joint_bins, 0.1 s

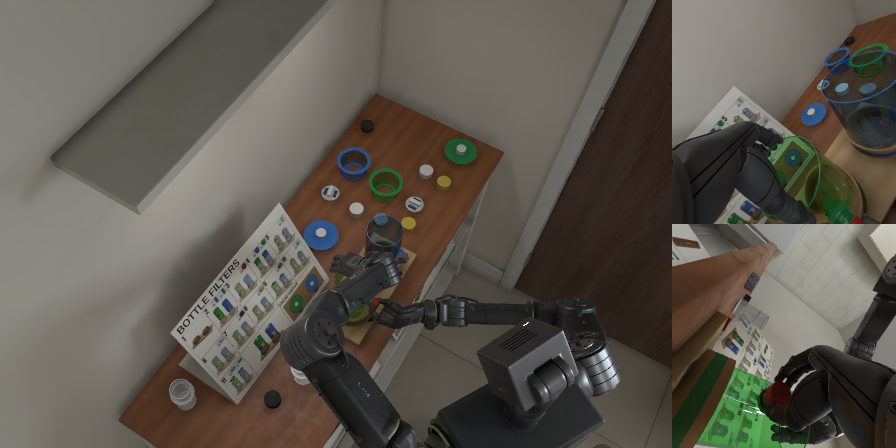R joints 31 37 -66 103 19 18 -50, 492 32 115, 87 50 -1, -47 82 33, 24, tips 13 21 104, 21 56 105, 5 58 105, -8 36 47, -18 35 42. L joints 120 18 -126 103 74 -63 103, 558 63 194, 0 0 -100, -97 -25 0, 81, tips 12 10 103, 18 -91 104, 3 -90 104, -11 -86 103, -23 -85 87. Torso joints 705. Base. Camera -113 482 1704, 46 -25 -85, -47 -88 0

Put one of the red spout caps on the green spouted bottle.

120 117 132 119 142 148 142 29 128 128 128 128 128 128 128 128 128 128 128 128 128 128 128 128 128 128 128 128 128 128 228 128 128 128 128 128 128 128 128 128 128 128 128 128 128 128 128 128 128 128
